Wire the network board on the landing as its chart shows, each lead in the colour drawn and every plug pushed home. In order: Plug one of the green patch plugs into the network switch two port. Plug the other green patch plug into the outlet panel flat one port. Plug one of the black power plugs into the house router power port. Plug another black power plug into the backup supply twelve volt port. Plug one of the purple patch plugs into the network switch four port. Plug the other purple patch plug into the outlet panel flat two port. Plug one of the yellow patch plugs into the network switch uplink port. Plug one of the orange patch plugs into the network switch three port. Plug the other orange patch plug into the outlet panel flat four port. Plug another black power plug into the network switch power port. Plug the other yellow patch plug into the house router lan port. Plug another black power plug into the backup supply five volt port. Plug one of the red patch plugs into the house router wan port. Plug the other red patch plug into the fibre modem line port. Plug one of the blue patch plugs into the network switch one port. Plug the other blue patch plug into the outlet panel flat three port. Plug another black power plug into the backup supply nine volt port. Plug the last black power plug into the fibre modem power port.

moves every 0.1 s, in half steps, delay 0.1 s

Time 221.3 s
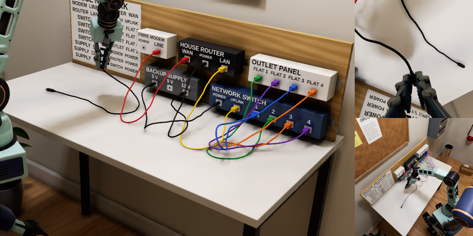C524 R447641667486590541406501466011e405541577

R545490445500538500500
R547490445500538500500
R545492445498536500500
R547496445498538500500
R547498445500538500500
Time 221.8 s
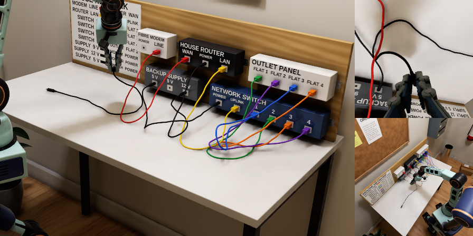C524 R458639653499590544400500497011e400538569

R545500447500538500500
R545506447498538500500
R547512451500536500500
R551520459500538500500
R554530481500538500500
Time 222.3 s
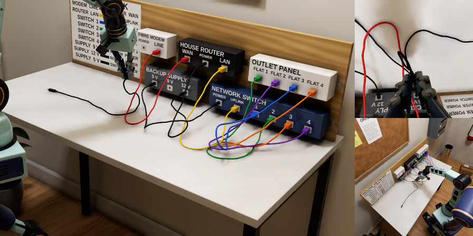C524 R472641638516590541407500536011e397537564

R556538507498536500500
R555544539498532500500
R555546565500526498500
R553548581500514498500e549536583
R551544583
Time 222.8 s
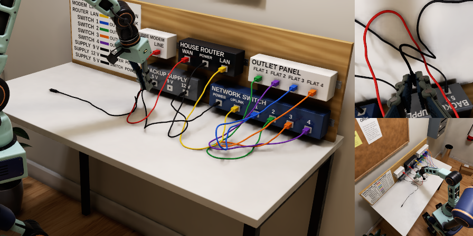C524 R487653649525590535419500559011e409543580

R547540579
R541534571
R531524554
R521516540
R512508520
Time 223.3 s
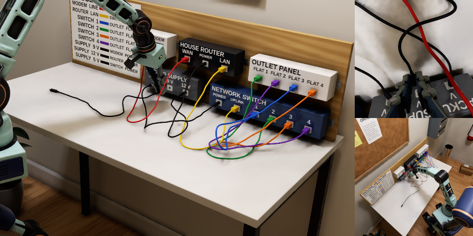C524 R497661666526590535419500559011e419553595

hold
R500498500
hold
hold
R502498508
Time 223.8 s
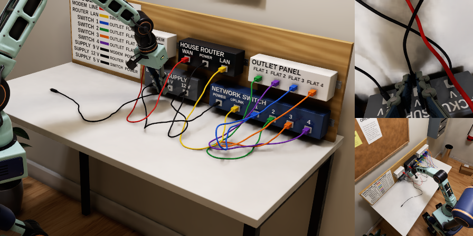C524 R497662667526590535419500559011e419554595

R506496514498500500500
R508498512
R506498510
R506498510
R506500510
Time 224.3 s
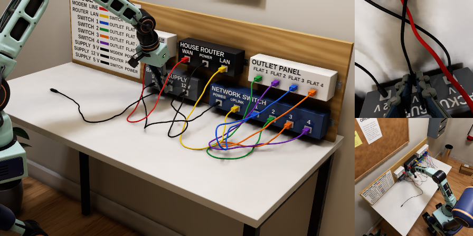C524 R499661670526590534419501559011e420556597

R506500508
R506500508
R506500508
hold
hold
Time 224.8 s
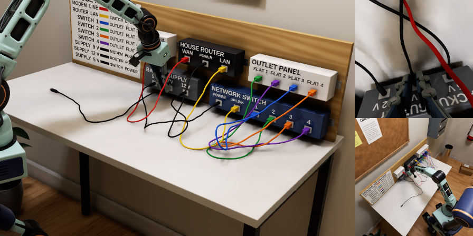C524 R500661670525591534419501559011e420556598

R508500510
R508500512
R512500516
R514500518
R514500520
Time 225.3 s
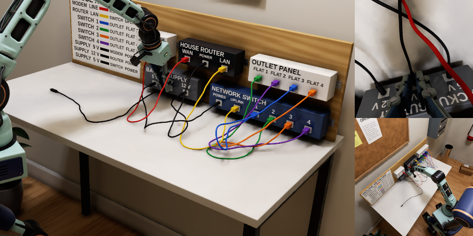C524 R500661671525591533419501559011e421557599

R514500518
hold
hold
R508498510
R504498506
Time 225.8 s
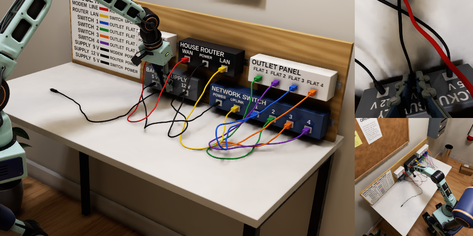C524 R501661671525591533419501559011e421558599

R500498502
R498498498
hold
hold
hold
R498498498500498500521
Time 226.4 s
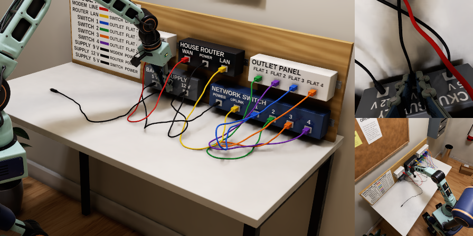C524 R500661671526590534419501559011e421557598

hold
hold
R500500500
hold
hold
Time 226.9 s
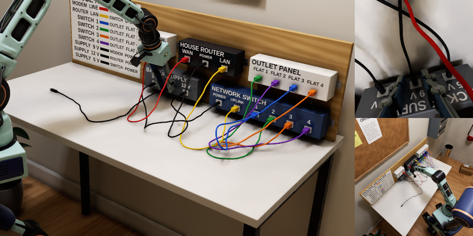C524 R500661671526590535419501558032e421557598

R494494494
R486482480
R473470462
R463464445
R451466433
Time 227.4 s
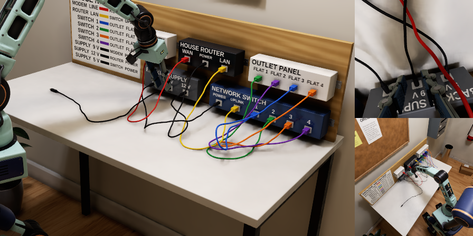C524 R496656665526590535419501558032e418553594

R443468423
R441472419
R439476417498496502500
R437478423498488502500
R437474431498476502500
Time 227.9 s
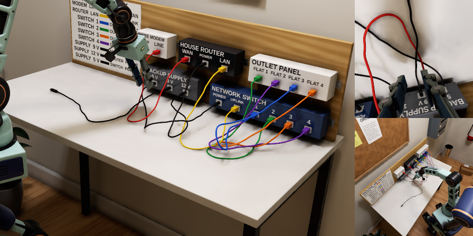C524 R479647642525590536416501555032e401539572

R435472457498466502500
R432472495498462502500
R432478525498462502500
R429486541500462502500
R431496547500464502500
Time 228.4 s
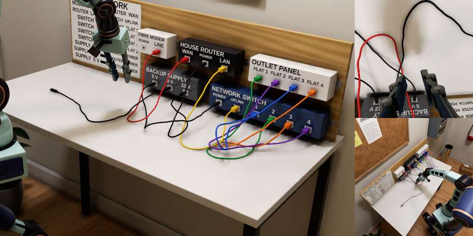C524 R460641642511590542403501524032e393536562

R431500547500464502500
R431504547500464500500
R429504549500462500500
R431506547500464502500
R431508547500464502500
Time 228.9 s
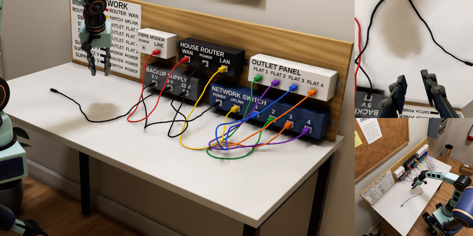C524 R443642653498590543400501493032e393536565

R429508547500462500500
R429506549502462500500
R431506547502464500500
R431506547500464500500
R431510547500464502500
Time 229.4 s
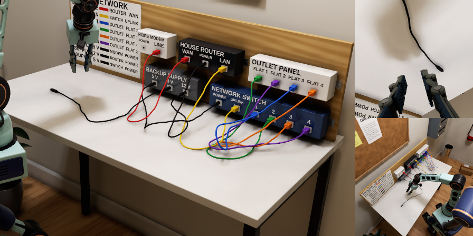C524 R424644666484591539409501459032e396538571

R431514547500464502500e509512544
R433520547502464500500
R433528545502464500500
R445540539500466500500
R460548531500470500500
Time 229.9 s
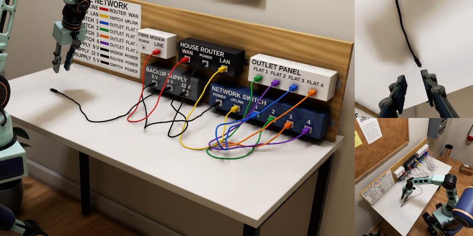C524 R405651680470591530430500429032e400543587

R474550520502476500500
R490544508502486500500
R498530502502494500500
R500514500500498500500
hold
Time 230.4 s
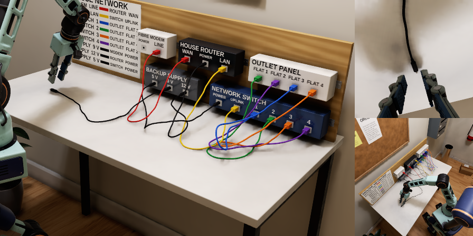C524 R401661683466591526440500420032e404548594

R500500500500500500500
hold
R496510500500498500500
R490526502500496500500
R488540502
R492542500
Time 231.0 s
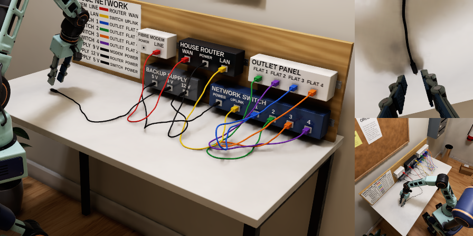C524 R400663683466591525441500419032e405549596

R498534500
R502524500
R502512500
R500504500
hold
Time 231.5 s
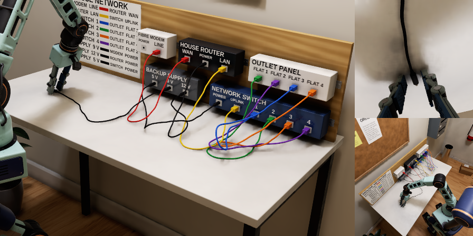C524 R399671683466590525441500419032e407551599

hold
R500504500500500500490
R500504500500500500490
R500504500500500500490
R500504502500500500478
hold
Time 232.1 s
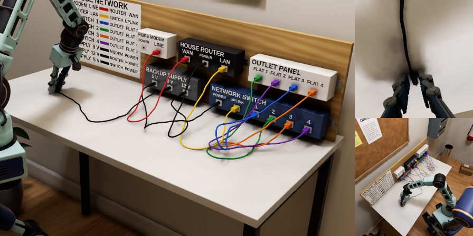C524 R399671683465590525441500419020e407551599

R500502500
hold
hold
hold
hold
R500482500
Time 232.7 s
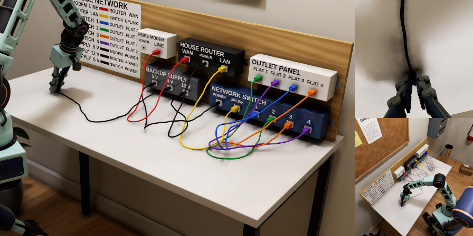C524 R399671683465590525441500419011e407551599

R502460498500502500500
R508440496500512500500
R518434492500522500500
R528436486500528500500
R536444485500534500500
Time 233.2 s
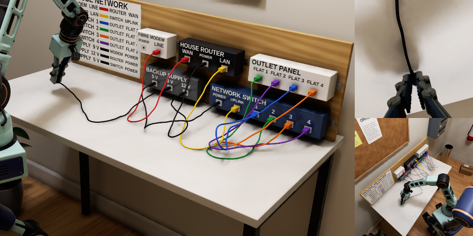C524 R402658681469590529432500426011e402545589

R546450483500536502500
R550456479500536502500
R554462479500536500500
R558466477498536500500
R560472477498534500500
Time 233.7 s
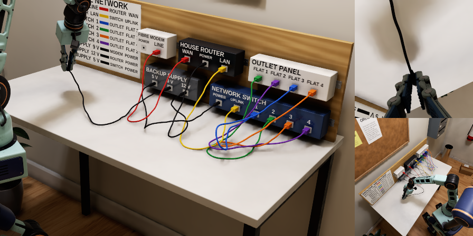C524 R415645676480590539412500453011e397539578

R560474477500536500500
R558474477500536500500
R560476477500536500500
R562478479500536500500
R564478481500536500500
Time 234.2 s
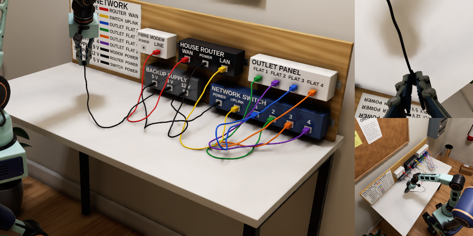C524 R432638670493590543401500486011e395537571

R564478487500536500500
R564480491500536500500
R566480501500536500500
R566482509500536500500
R564486519500536500500
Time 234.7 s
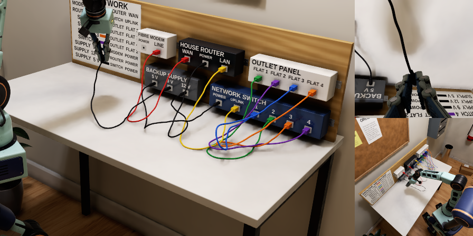C524 R448633667506590543401499517011e395537571

R562488527500536498500
R557492537500536498500e507514546
R553494543500536498500
R547498549500530498500
R543500551502524498500
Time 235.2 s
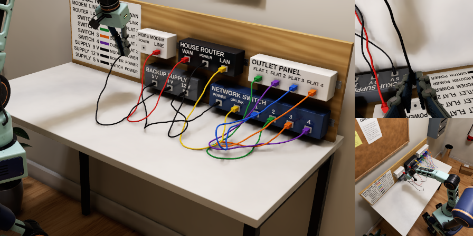C524 R466630677522590537414500551011e399542585

R533502544502514500500
R524500532
R514498516
hold
hold
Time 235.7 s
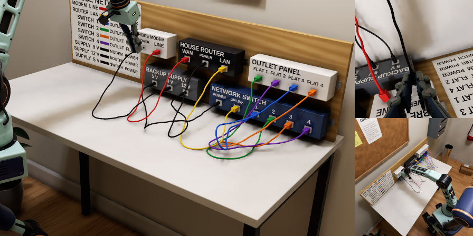C524 R473630685525590536419500558011e402546592

R498500500
hold
hold
R506500508498502498500
R510498516
